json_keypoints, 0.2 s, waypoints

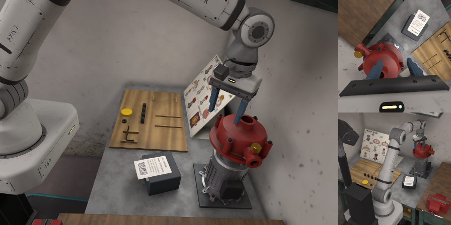R 661 38 327, 0 0 -100, -83 56 0, 66. Base. Camera 507 -429 637, 1 82 -58, 99 7 11
{"arm": {"points": [660.7, 38.6, 446.8, 696.1, 14.3, 326.9, 625.4, 62.5, 326.8]}, "base": [0.0, 0.0, 0.000]}

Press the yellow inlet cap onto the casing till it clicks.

{"arm": {"points": [624.8, 73.1, 437.6, 664.0, 57.6, 317.4, 584.9, 90.1, 317.8]}}
